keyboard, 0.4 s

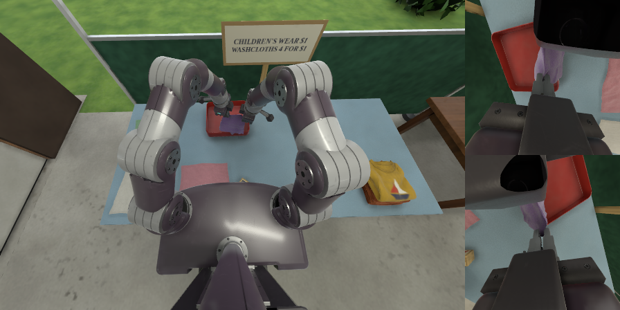R 68 650 500, -11 95 31, 28 -27 92, 8. L -31 649 529, 13 96 23, -29 26 -92, 3. Base. Camera 846, 0 91 42, 100 0 0

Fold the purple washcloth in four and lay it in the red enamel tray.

R> a21 w59 i6 q9 l2 x2 L> a25 f1 w41 i7 q10 l2 x3
